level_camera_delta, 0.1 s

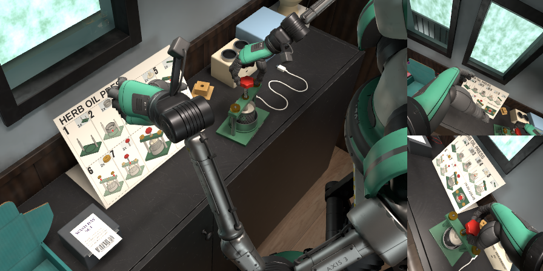R 133 954 1064, -5 100 0, -99 -5 12, 37, tips 15 22 124, 24 73 125, 6 74 125, -10 43 56, -22 42 50. L -98 605 662, 15 55 82, 99 -6 -14, 96, tips 15 12 123, 21 -106 124, 4 -106 125, -13 -107 122, -28 -104 102. Base. Camera 1150, 0 75 66, 100 0 0

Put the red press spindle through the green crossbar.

R500502501500500500486t501511498i499494499m501494499r500499500l500500500 L500500500 B500500500
